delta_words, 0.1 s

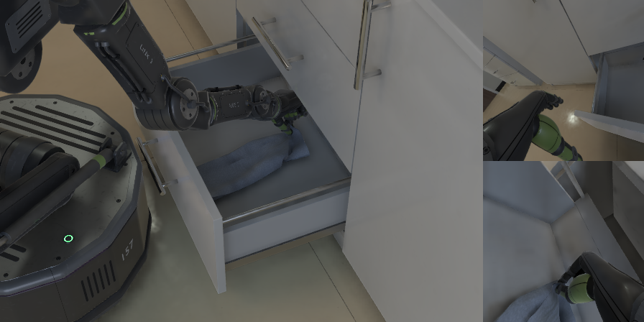R 89 1292 1306, 31 95 2, 42 -15 89, 0, tips 15 38 125, 17 51 126, 7 45 63, -11 43 56, -22 42 51. L -298 1026 1359, 0 100 0, -41 0 -91, 96, tips 15 12 123, 21 -106 124, 4 -106 125, -13 -107 122, -28 -104 102. Camera 1420, -1 73 68, 100 2 0

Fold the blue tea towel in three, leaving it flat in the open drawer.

R right 2 away 4 open 1t501499498i500504499m500499507r500499504l501498505 L right 0 tipaway 0
